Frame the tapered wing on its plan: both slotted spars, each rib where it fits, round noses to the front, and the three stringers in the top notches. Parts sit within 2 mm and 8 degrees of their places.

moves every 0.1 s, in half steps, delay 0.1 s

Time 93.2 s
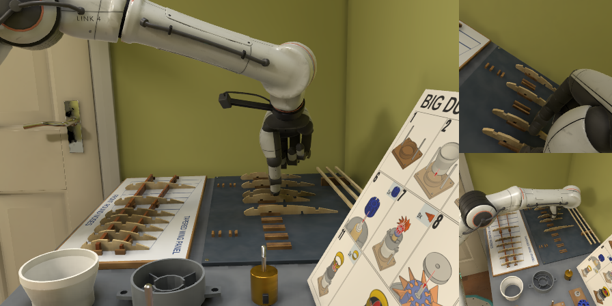C512 R522565468500599510511490599008t521545677i522587678m509562605r486557594l470556584e426480403

hold
R498512499t500502500i501498500
R498524499t500505500i501495500
R498524499502500501500
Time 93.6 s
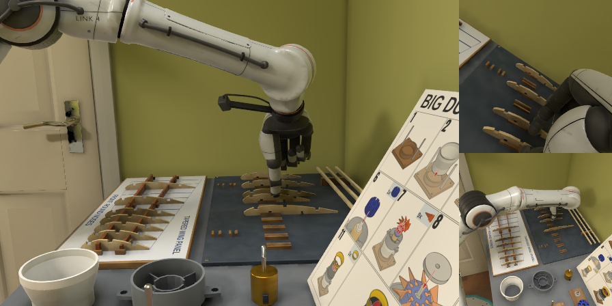C512 R522568468500599510511490599005t522547677i523585678m509562605r486557594l470556584e427481404

R498514499t500504500i500495500
R498506496t500504500i500495500
Rt500504500
Rt499504500i500495500
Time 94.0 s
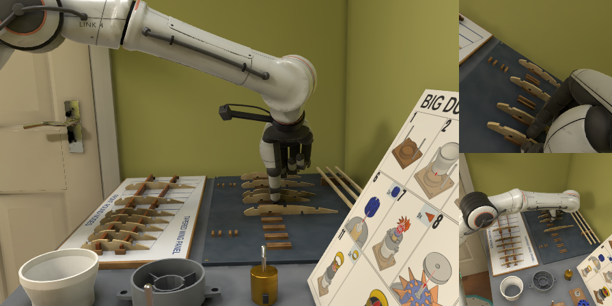C512 R522570468500599511511489599000t522552677i523579678m509562605r486557594l470556584e427482403

Rt499505500i500495500
Rt500505500i501495500
R498496499t500502499i500498499
R498484499t501505498i501494498m500500498r500500497l500500498
